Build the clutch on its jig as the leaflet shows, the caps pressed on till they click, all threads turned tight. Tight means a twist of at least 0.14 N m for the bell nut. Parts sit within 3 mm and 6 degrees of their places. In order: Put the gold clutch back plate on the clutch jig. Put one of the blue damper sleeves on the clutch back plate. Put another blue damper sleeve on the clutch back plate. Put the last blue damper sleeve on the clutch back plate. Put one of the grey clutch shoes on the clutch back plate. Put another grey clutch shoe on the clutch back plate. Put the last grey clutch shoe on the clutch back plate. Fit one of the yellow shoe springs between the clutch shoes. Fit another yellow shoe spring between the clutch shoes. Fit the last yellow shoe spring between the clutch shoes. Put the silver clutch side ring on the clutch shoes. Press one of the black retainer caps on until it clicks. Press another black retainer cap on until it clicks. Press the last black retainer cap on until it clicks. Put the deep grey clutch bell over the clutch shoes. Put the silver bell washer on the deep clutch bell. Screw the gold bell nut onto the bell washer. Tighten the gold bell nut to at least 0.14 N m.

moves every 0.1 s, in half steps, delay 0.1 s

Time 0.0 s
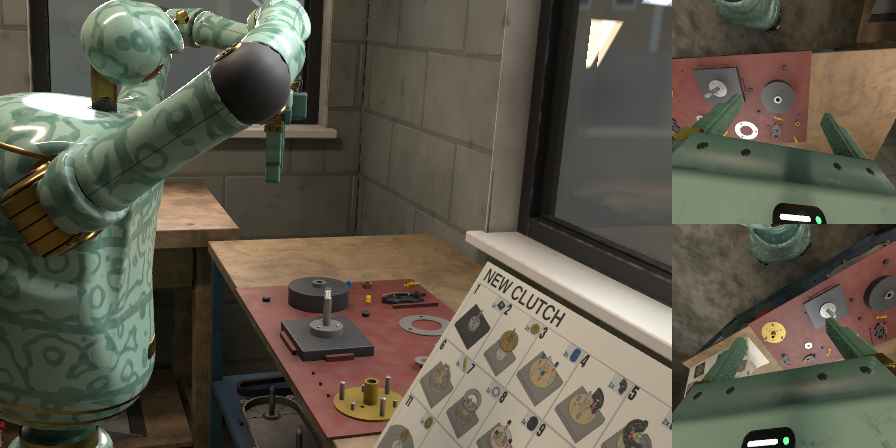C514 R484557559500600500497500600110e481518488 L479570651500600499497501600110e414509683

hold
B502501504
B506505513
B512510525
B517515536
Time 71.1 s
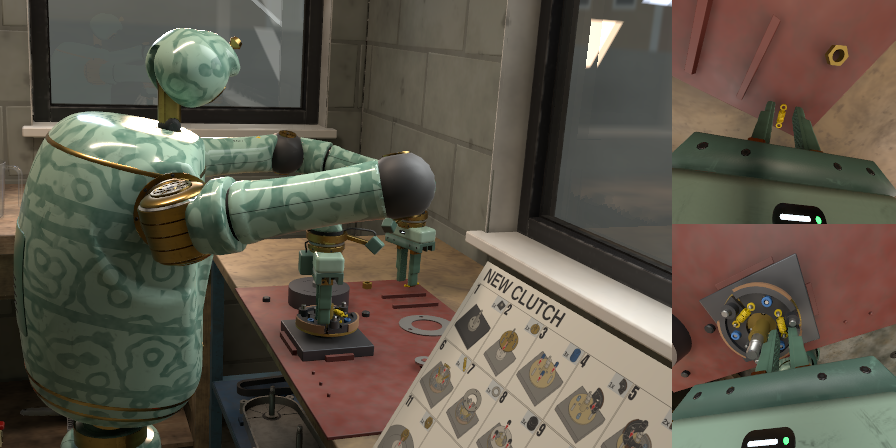C514 R505627591500600500515500401013e529553526 L550639683500600499438501579026e479571694

R500424500
R505412503 L500500500500500500474
R527428514
R553458525498500499522
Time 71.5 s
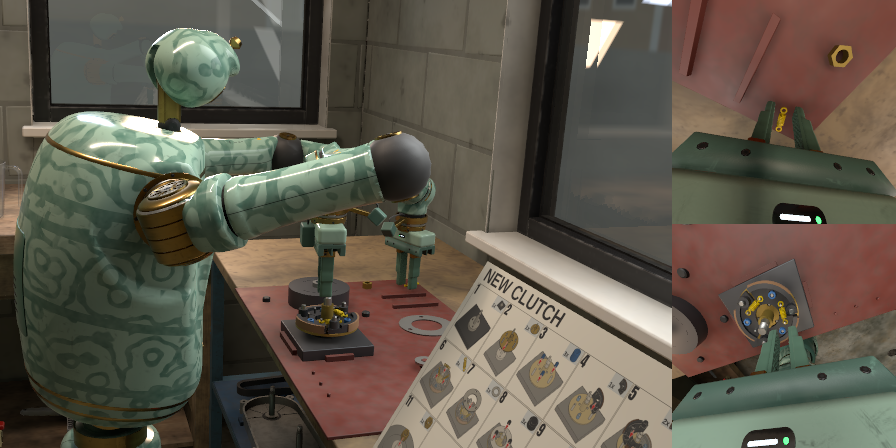C514 R506613591500600501515501401014e526545523 L550640683500600499438501579025e479572694

R573500534
R582534538
R586548540500502500500
R587550541 L498494499
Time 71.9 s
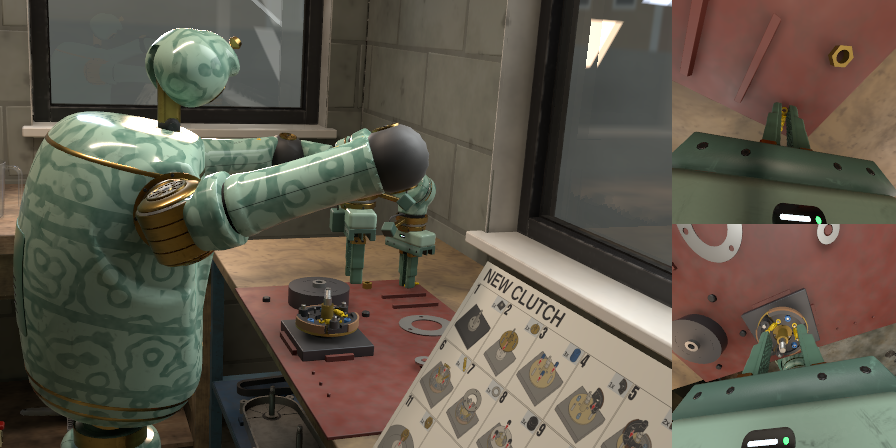C514 R520611598500600500515500401036e526545527 L550640683500600499438501579009e479572694

R587550541 L497474501
R587550541 L496454495500504500500
R588550539 L482444473500524500500
R586550540 L467446450500546500500
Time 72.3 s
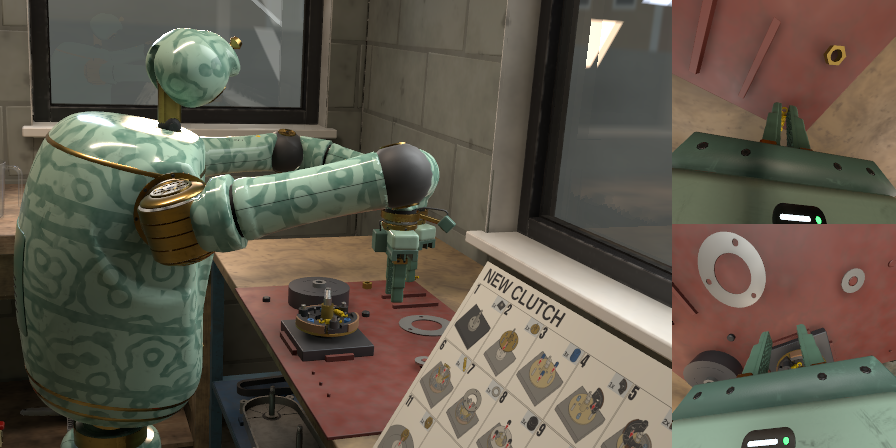C514 R539622607499600499514499401036e529553537 L550635682500600499439501580009e479569695

R574546535 L455456431499564502500
R561538527501502498500 L448468420498574503500
R534520513 L447474414499578502500
R510506503 L445474413499580502500
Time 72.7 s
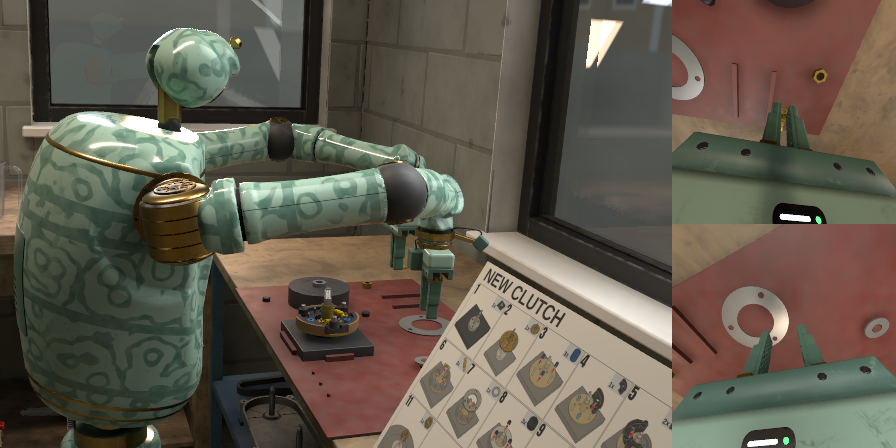C514 R556631615499600499514499401036e529561550 L541625669500600499479501598009e475564699

R500500500 L443472412499580502500
R498500499501500498500 L445474413499580502500
L447474414499580502500
R500500500 L445474413499580502500
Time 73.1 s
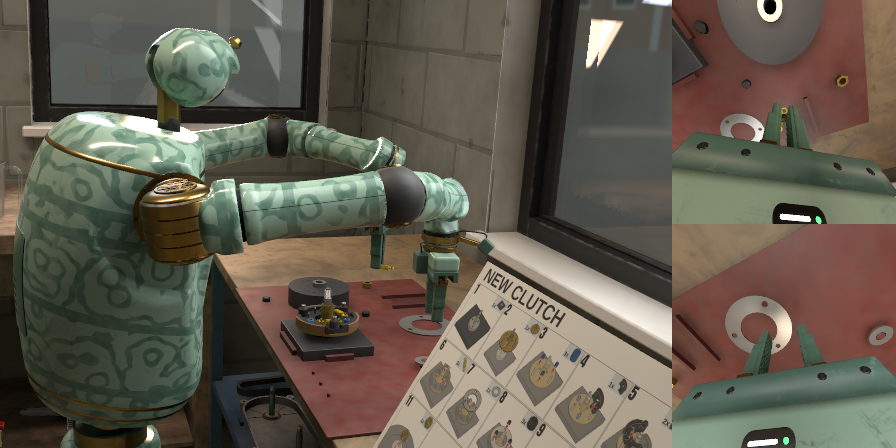C514 R557632615500600500514500401036e529562550 L529620650500600499538501592009e475562699

L445474413499580502500
L445474413499578502500
L447474414500578500500
L447474414500580500500
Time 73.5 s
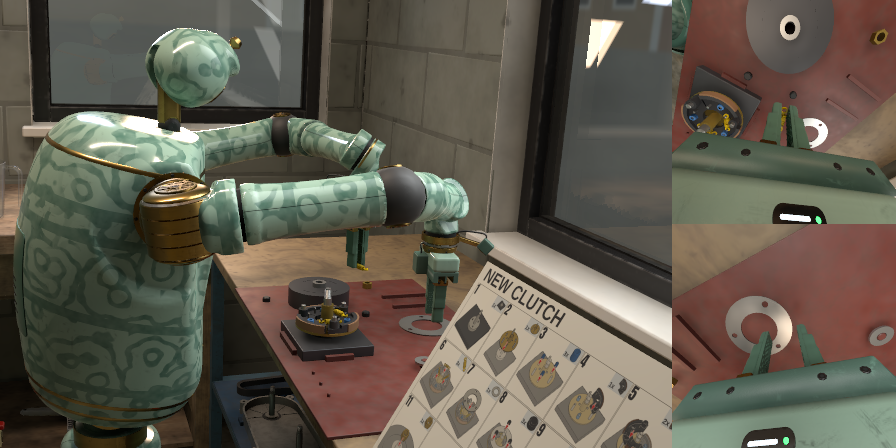C514 R557632615500600500514500401036e529562550 L518614632499600499584501555009e479561693

L447474414500580500500
L447482417499574502500
L454518428499564502500
L466556444500552500500
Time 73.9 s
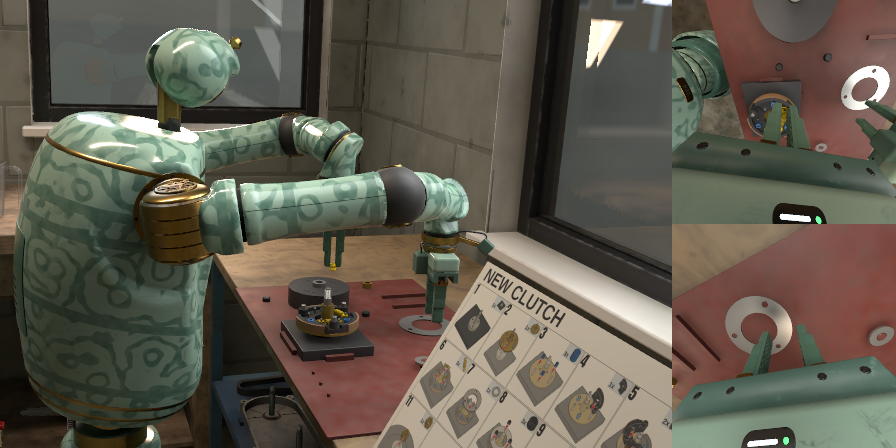C514 R557632615500600500514500401036e529562550 L506609613499600499600501499009e485559682

L476574462498536499500
L484568476498522499500e509568485
L490540489
hold
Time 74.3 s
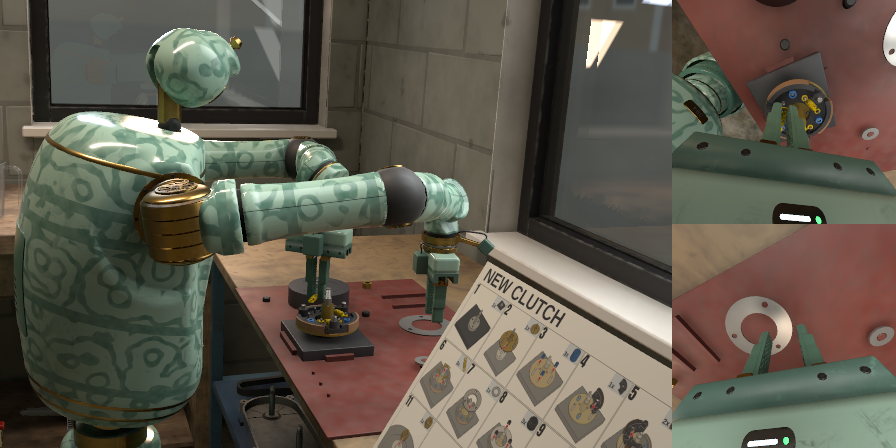C514 R557632615500600500514500401036e529562550 L501623604499600499595501469009e489572676

hold
L500498500500500500500
L500500500
hold
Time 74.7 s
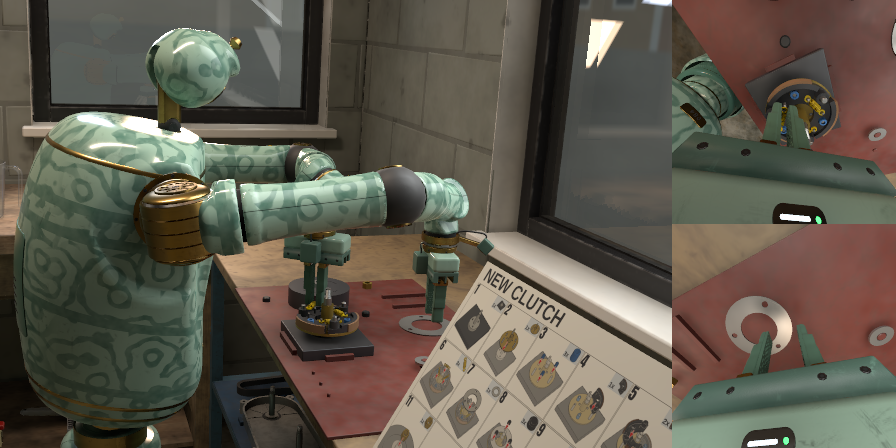C514 R557632615500600500514500401036e529562550 L500625604499600499595500469009e489574676

L500502500505504499500
L502504501509508496500
L500506500
L498506499
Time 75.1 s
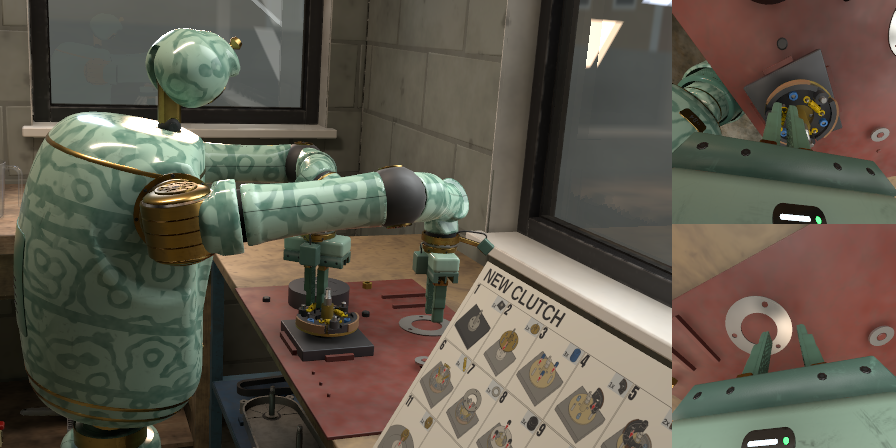C514 R557632615500600500514500401036e529562550 L501625604501600503594500465009e490573674

L497506501
L498506499
L498508499
L498508499
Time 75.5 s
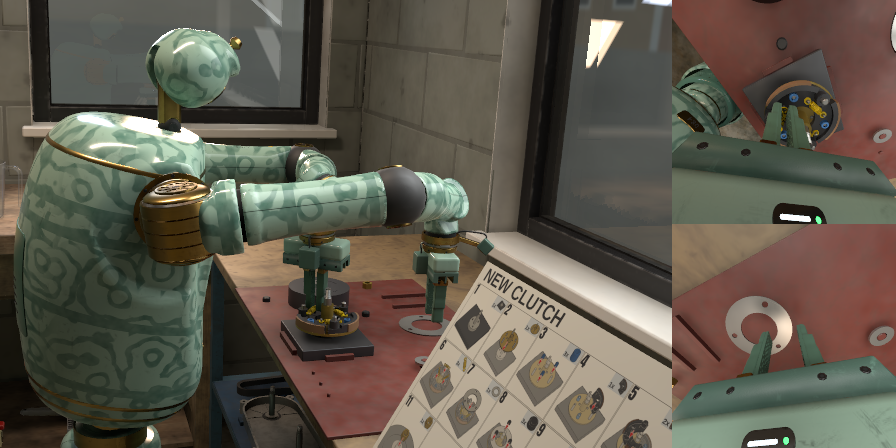C514 R557632615500600500514500401036e529562550 L501627604501600503594500465009e490574674

hold
L498498499
hold
hold
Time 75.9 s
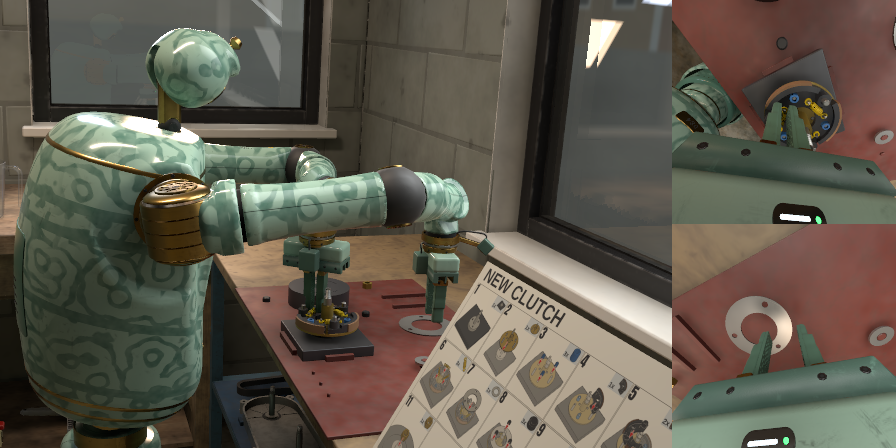C514 R557632615500600500514500401036e529562550 L501628604501600503594500465009e490575674

hold
hold
L500500500
R498502499 L500500500500500500510
R498514499 L500500500500500500505
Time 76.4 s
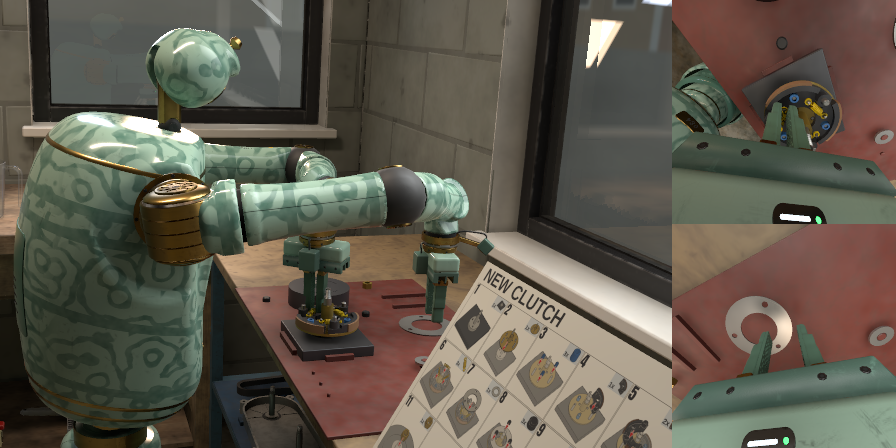C514 R557632615500600500514500401036e529562550 L501628604501600503594500465009e490575674

R500528500
R501534498
R501530498 L500496500
R498520499 L498482499
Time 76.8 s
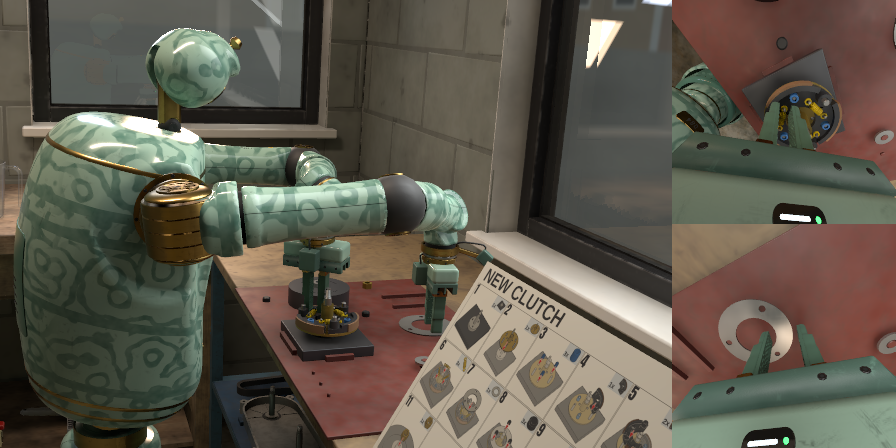C514 R557638615500600500514500401036e529565551 L501628604501600503594500465014e490575674

R497510501 L498462499
L500436500
R500500500500500500476 L501418503500496500500
L501424514500480500500
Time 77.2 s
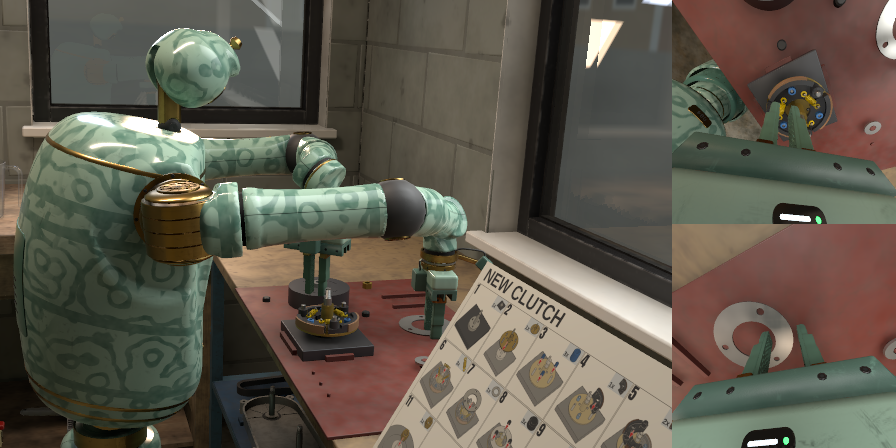C514 R557640615500600500514500401033e529567551 L501617604501600503594500465014e490568674

L501444529500462500518
R497500501 L502474543498446499500e477466538
L504504551498436499500e477490547
L505518554498432499500
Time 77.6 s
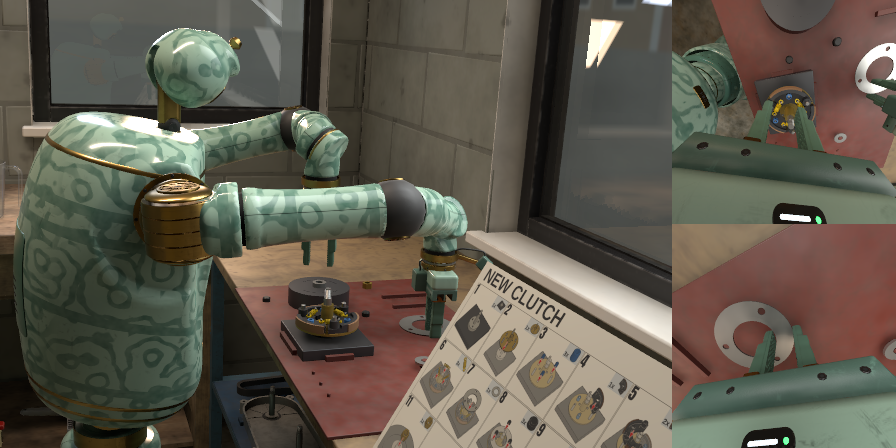C514 R557640615500600500514500401025e529567551 L501608611501600503600499497032e486555679

R500496500 L504520556498430499500
R500480500 L504520556498430499500
R494458499500496500500 L504518556498430499500
R474440489500478500500 L505518554498430499500
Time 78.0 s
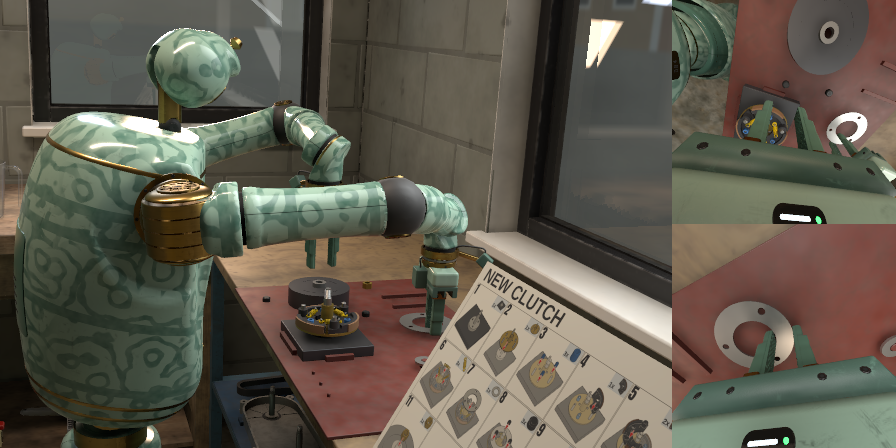C514 R557638615500600500514500401025e529566551 L503613623500600501588499548032e480554690

R452430476500460500500 L503518553498432499500
R435428468500446500500 L503516549498436499500
R426432465500438500500 L503514542500446500500e476502528
R424434464499434502500 L502508524500468500500
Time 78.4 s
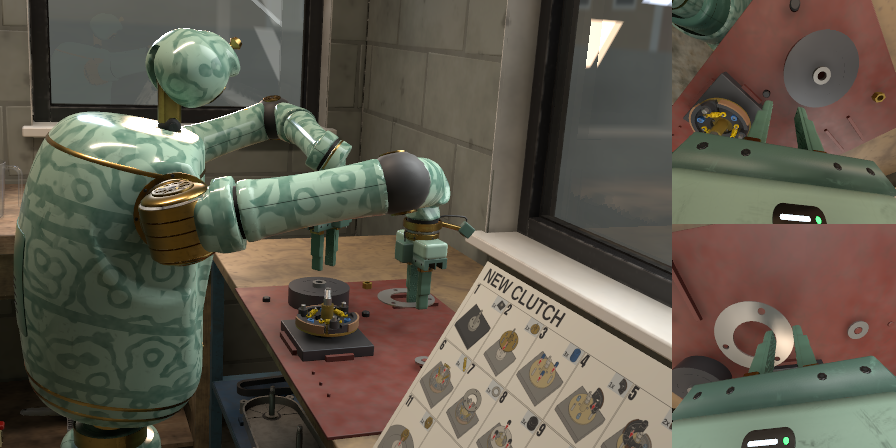C514 R546623610501600500545500411025e529556543 L504617635500600500553500585032e473553698

R422436462499432502500
R419442460499432502500 L498500499
R419456460499432502500
R424494464499436502500 L497500501500500500500
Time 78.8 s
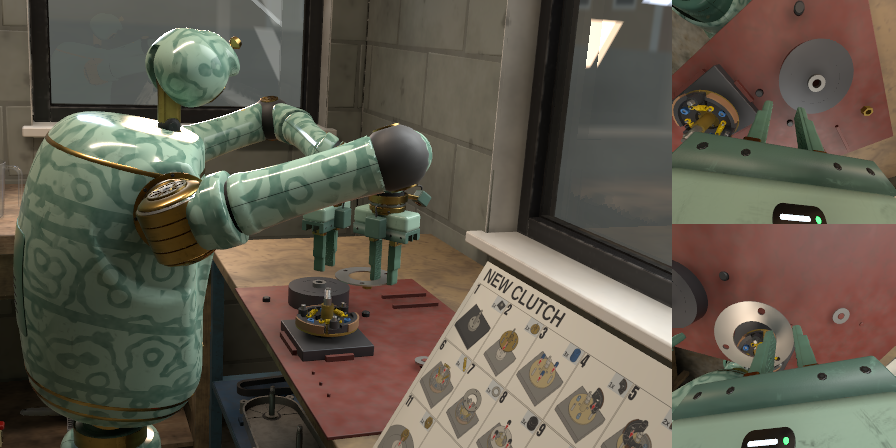C514 R529611602501600500583499444025e527545532 L504617637500600500545500589032e471553700

R436532471499446502500
R457558481501464503500
R478564489501482503500
R491542495
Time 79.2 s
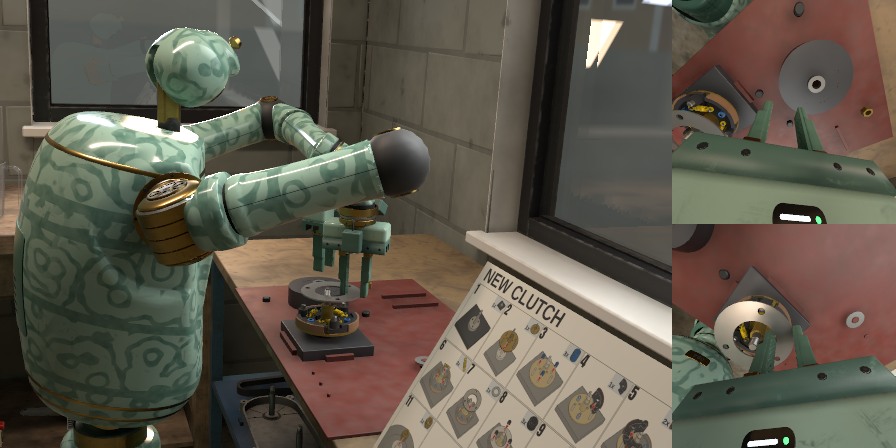C514 R518619597501600500597499475025e527546527 L504618637500600500545500589032e471553701

R496512500500498500500
R497498501 L498498499
hold
hold
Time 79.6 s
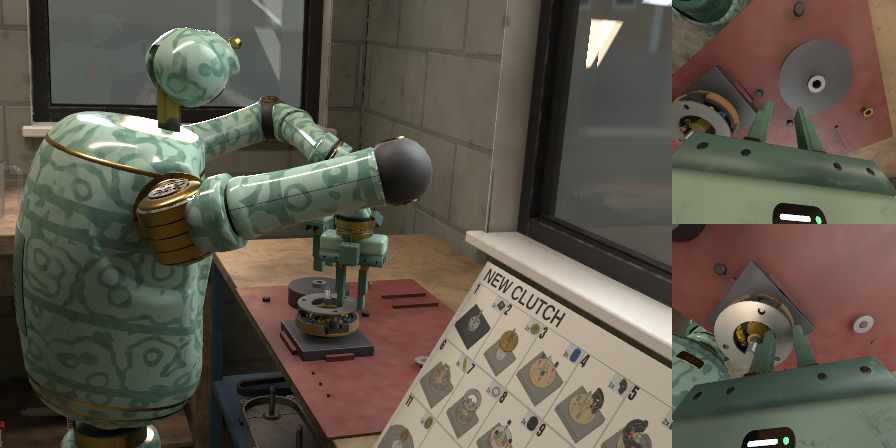C514 R517622596501600500597499477025e528549528 L504617637500600500545500589032e471553701

R500502500500498500500
R498504499
R498506499
R497506501
R497508501
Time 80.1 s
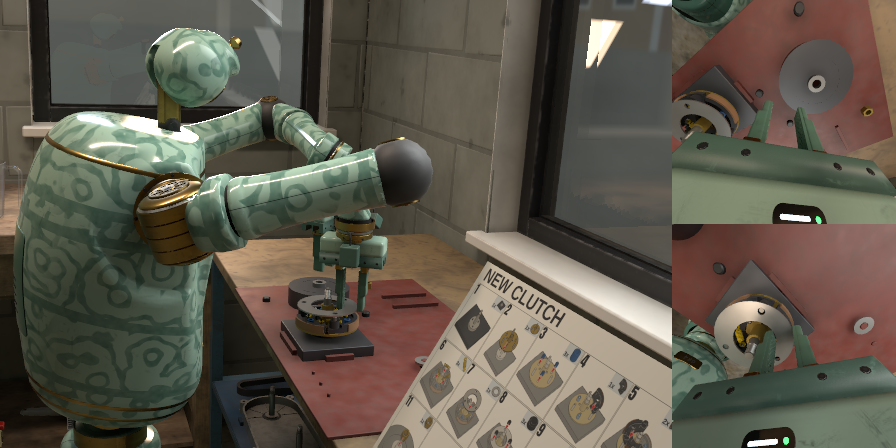C514 R517623596501600500598499478025e528549528 L504617637500600500545500589032e471553701

R498508499
R500508500
R500506500
R498504499
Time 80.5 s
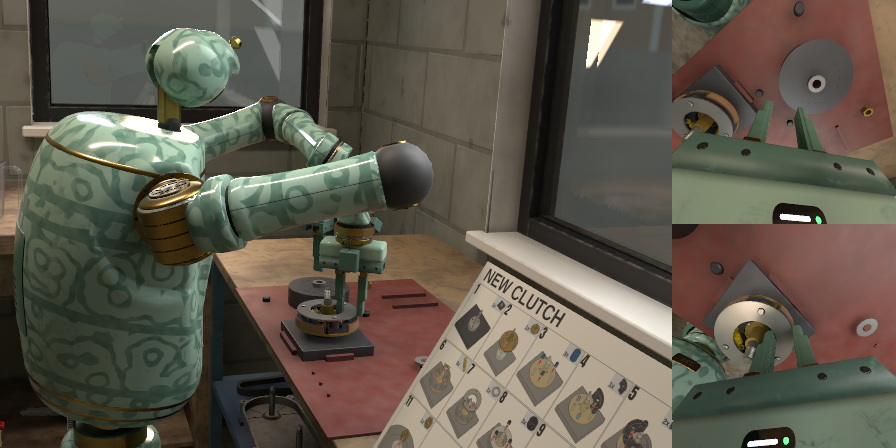C514 R517626596501600500597499478025e528550528 L504617637500600500545500589032e471553701

hold
hold
R498502499500498500510
R498502499500498500504
hold
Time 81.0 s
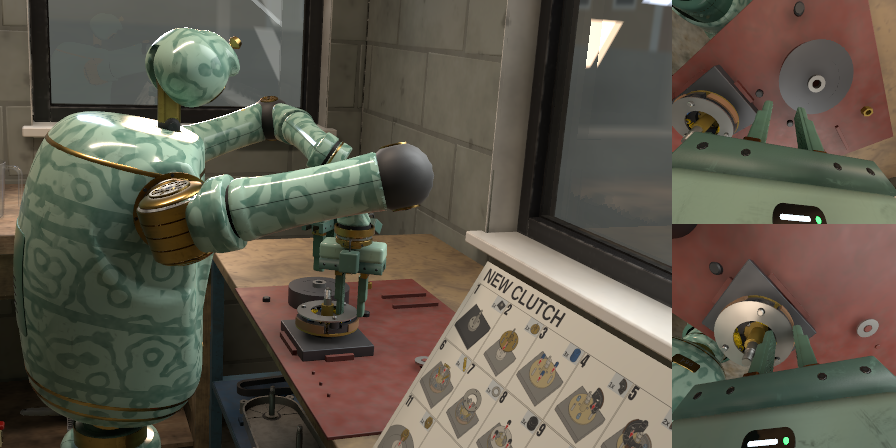C514 R517626596501600500598499478035e528551528 L504617637500600500545500589032e471553701

hold
hold
hold
R500486500
R502466501
